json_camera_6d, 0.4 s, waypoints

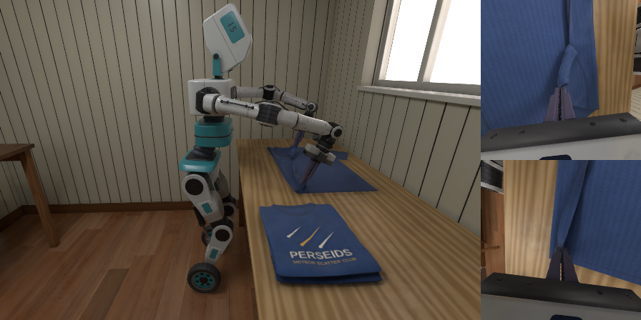R 286 98 1072, -40 86 30, 91 36 18, 4. L 355 -93 1527, -33 89 31, -94 -29 -17, 3. Base. Camera 507, 0 -94 -35
{"right": {"position": [0.286, 0.098, 1.072], "rotation": [-0.047, -0.348, 0.936, 0.914, 0.362, 0.181], "gripper": 0.004}, "left": {"position": [0.355, -0.093, 1.527], "rotation": [0.059, 0.349, -0.935, -0.942, -0.290, -0.168], "gripper": 0.003}, "base": [0.000, 0.000, 0.000]}

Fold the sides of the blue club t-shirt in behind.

{"right": {"position": [0.290, 0.106, 1.075], "rotation": [-0.046, -0.342, 0.939, 0.888, 0.416, 0.195], "gripper": 0.000}, "left": {"position": [0.367, -0.070, 1.535], "rotation": [0.052, 0.352, -0.935, -0.927, -0.332, -0.176], "gripper": 0.000}, "base": [0.000, 0.000, 0.000]}
